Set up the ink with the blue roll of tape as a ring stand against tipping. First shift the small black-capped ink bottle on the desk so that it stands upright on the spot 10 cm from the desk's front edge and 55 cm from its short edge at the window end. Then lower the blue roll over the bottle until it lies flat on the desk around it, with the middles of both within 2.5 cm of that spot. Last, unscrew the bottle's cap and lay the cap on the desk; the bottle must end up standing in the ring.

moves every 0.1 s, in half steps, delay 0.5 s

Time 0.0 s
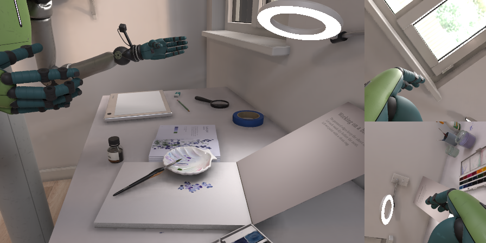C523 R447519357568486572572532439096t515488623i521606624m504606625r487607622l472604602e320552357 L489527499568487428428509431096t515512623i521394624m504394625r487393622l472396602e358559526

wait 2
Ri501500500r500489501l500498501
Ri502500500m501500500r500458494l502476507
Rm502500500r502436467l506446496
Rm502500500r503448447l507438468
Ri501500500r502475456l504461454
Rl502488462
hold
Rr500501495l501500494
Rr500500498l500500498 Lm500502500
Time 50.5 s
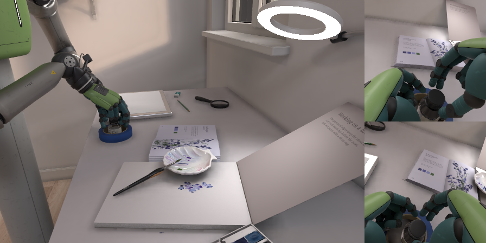C523 R440581453498596529599506485041t515519625i523575626m506575625r490540566l478539559e371557373 L439588457508564423401499489040t515491624i515416625m506456574r490460566l479461560e363540560

R498502504502528496500
R498500504502526496500
R498500504500522496500
R498500502500516496500
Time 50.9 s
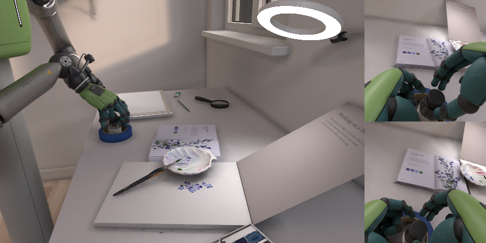C523 R440581454509595530593503463041t515519625i523575626m506575625r490540566l478539559e366560380 L439588457508564423401499489040t515491624i515416625m506456574r490460566l479461560e363540560

R498502500500510498500
hold
hold
hold
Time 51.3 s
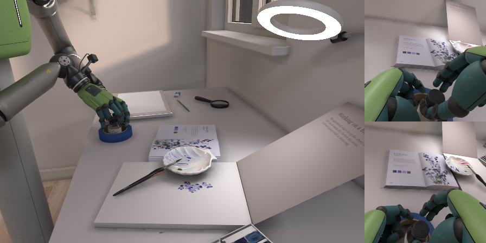C523 R439581454518594528584500446041t515519625i523575626m506575625r490540566l478539559e363561386 L439588457508564423401499489040t515491624i515416625m506456574r490460566l479461560e363540560

hold
hold
hold
R500502500
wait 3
R498500502 L500500498502500500500t500496500i500504500
R496500506 L500500498506500500500i500505500
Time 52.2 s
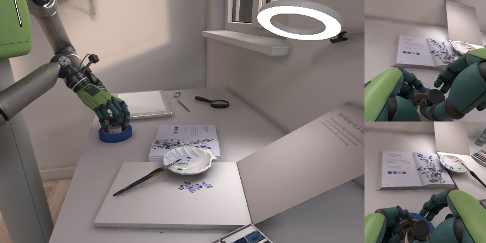C523 R439581454520594527581500442041t515519625i523575626m506575625r490540566l478539559e362562388 L439588457508564423401499489040t515491624i515416625m506456574r490460566l479461560e363540560

R496500506 L498500498506500500500t500496500
L498502498506500500500t500499500i501501500
L498502498506500500500t500495500i501506500m500500499r500500499l500500499
L500500498506500500500t500499500i500501500m499500500r500500501l500501500
L500500498506500500500t500497500i500504500r500499500
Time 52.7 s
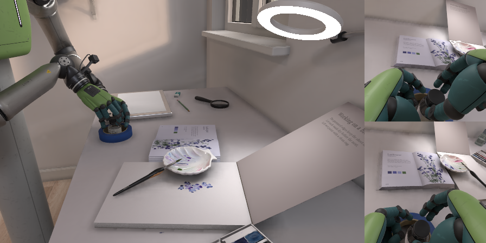C523 R439582455520594527581500442041t515519625i523575626m506575625r490540566l478539559e362562388 L439588457508565424401499489037t515489624i515418625m506456574r490460566l479461560e363540560

L500500496506500500500t500501500i500498500r500500501
Li500499500
Lm501500500
hold
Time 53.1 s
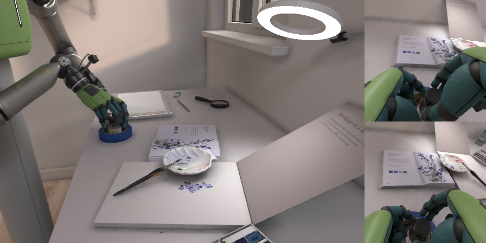C523 R439582455520594527582500442041t515519625i523575626m506575625r490540566l478539559e362562388 L438588457508568427401500489031t515485624i515423626m506456574r490460565l479461559e364540560

hold
L500502500
L500506500t500499500
L500508500
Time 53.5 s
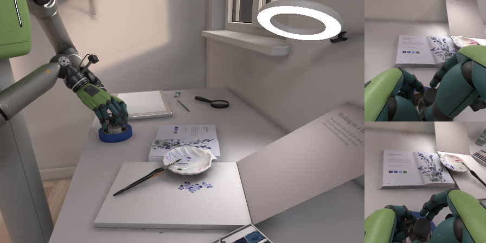C523 R439582455520594527582500442041t515519625i523575626m506575625r490540566l478539559e362562388 L438588456508571430401500489031t515485624i515422626m506456574r490460566l479461560e365541559

L500510500
L500510500
L498510500t500501500
hold
L500500500l500499500
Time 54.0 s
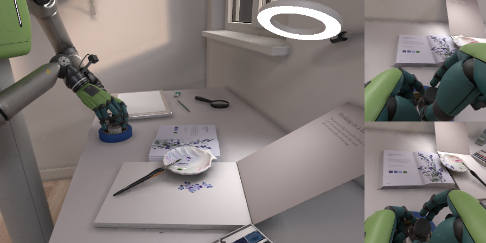C523 R439582455520594527582500442041t515519625i523575626m506575625r490540566l478539559e362562388 L438589456508571430401500489031t515485624i515422626m507456574r490460566l479461560e365541559

Lt499502500
hold
Lt499502500i500499500
hold
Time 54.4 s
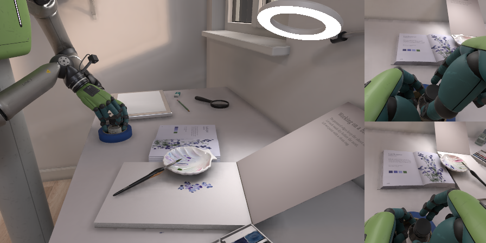C523 R439582455520594527582500442041t515519625i523575626m506575625r490540566l478539559e362562388 L438591457508571430401500489029t516483624i515423625m507456574r490460566l479462560e364541558

Li499498500
Lt500496500i500505500
L498498500t500495500
Li500505500
Lt499500500i500501500
Lt501486497i502515497m500500499r500500498l500500499
Lt502471492i504530491m500500497r500500497l500500497
Lt504460485i506539484l501500497
